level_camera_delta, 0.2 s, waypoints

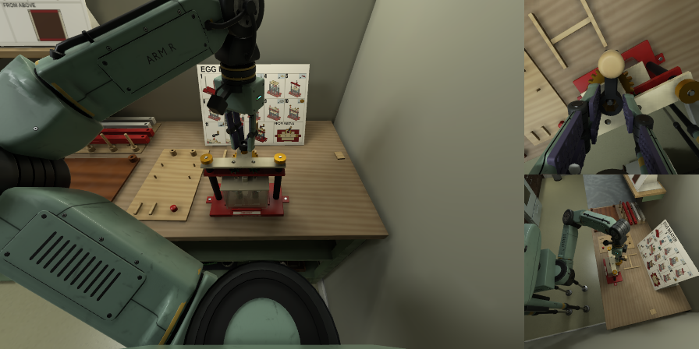R -46 271 353, -1 100 0, 88 1 -48, 26. Base. Head 0 48. Camera 475, 0 74 67, 100 0 0

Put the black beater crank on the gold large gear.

R500508500500500500489 B500500500 E500500
